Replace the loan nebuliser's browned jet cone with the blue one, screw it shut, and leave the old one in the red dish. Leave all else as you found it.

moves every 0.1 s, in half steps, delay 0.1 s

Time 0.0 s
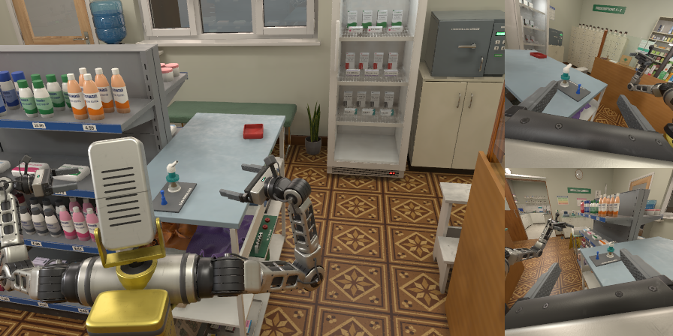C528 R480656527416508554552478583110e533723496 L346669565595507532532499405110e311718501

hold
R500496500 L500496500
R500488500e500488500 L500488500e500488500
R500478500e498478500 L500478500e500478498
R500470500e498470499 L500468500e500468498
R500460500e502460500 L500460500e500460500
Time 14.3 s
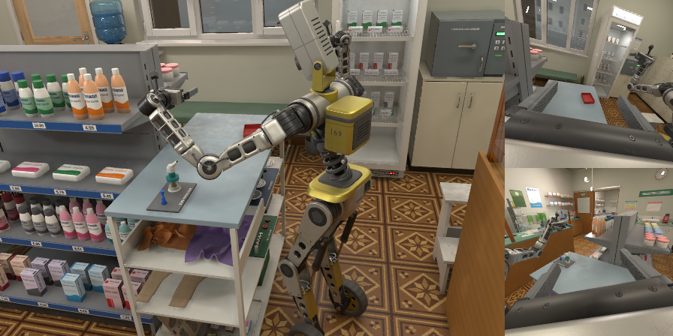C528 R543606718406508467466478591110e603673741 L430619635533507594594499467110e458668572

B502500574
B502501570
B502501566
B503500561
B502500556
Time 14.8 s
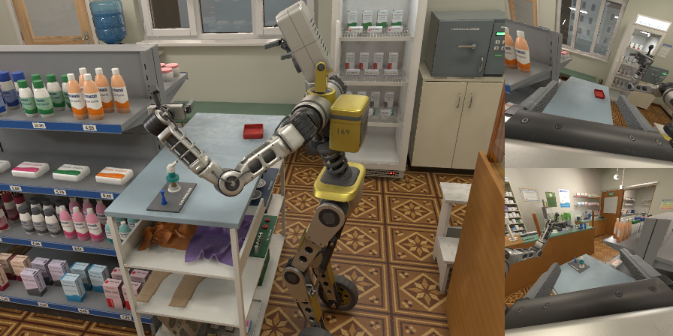C528 R517606708418508443443478579110e568673746 L431619598506507600600499494110e476668544

B502500549
R502500500 L500500502 B501500542
B501500535
B501500528
R500500502 B501500521
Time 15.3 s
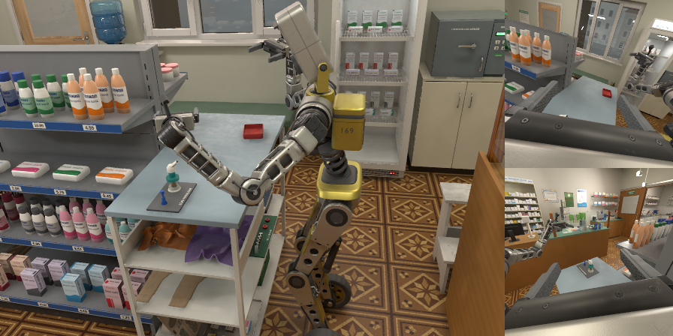C528 R503606698429508430430478568110e546673744 L437619576490507599599499511110e491668529

R500500502 B501500513
L499500502
B500500501
B500500502
B500500504
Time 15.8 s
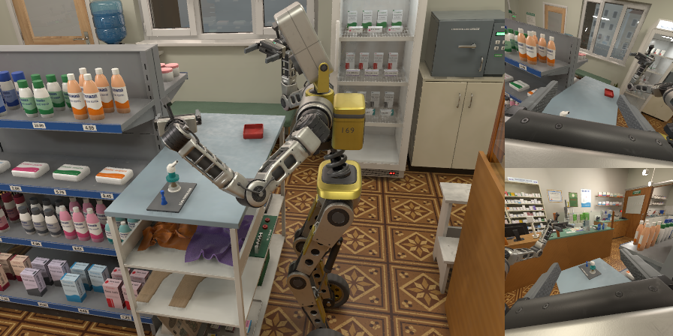C528 R500606697431508428428478566110e540673743 L438619572486507599599499514110e494668526

B500500505
B500500507
B500500508
B500500509
B501500511
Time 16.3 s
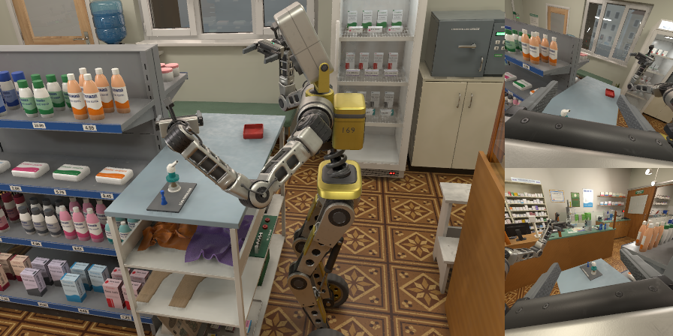C528 R499606695433508426427478564110e538673742 L439619569484507598599499516110e497668524

B501500512
R500500500 B500500513
B500500514
B501500515
B501500515
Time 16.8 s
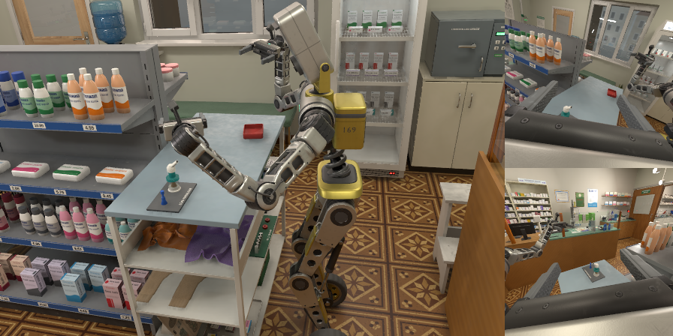C528 R495606691437508423423478561110e532673741 L442619562479507598598499521110e501668521

B501500516
B500500517
B500500517
B501500517
B501500517
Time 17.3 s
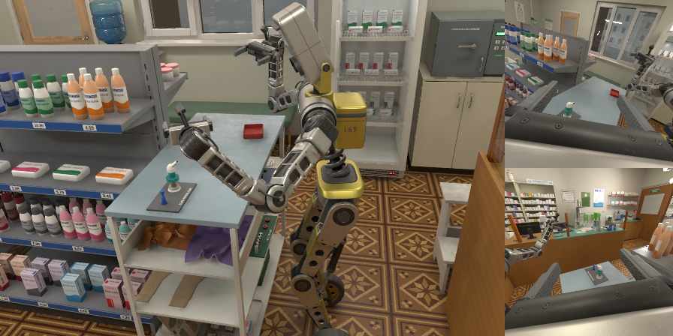C528 R491606687442508419420478556110e524673739 L446619555473507596596499527110e508668517

B501500518
B500500518
B500500517
B501500516
B501500516
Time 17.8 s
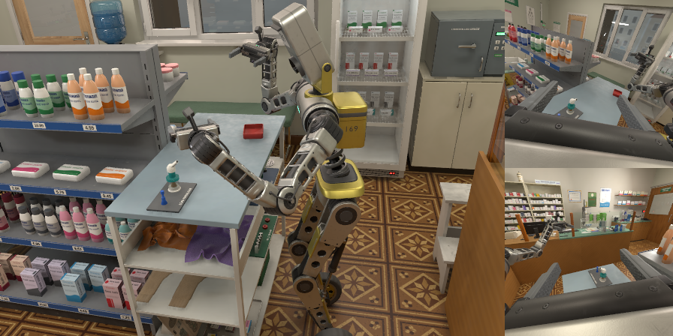C528 R487606681447508415416478550110e517673735 L450619547466507594594499534110e515668513

B501500515
B500500514
B500500514
B500500513
B501500511
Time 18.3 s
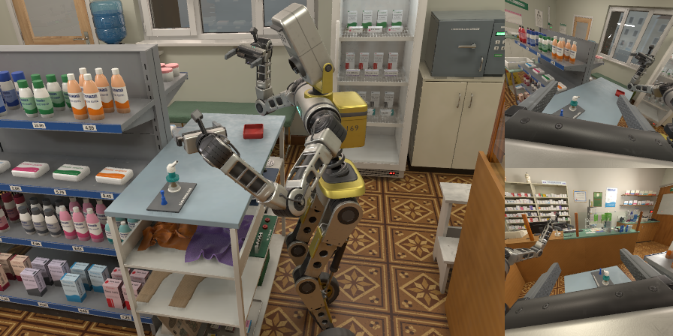C528 R483606677452508413414478545110e510673732 L455619540461507592592499539110e521668510

B501500510
B500500509
B500500508
B500500506
B500500505
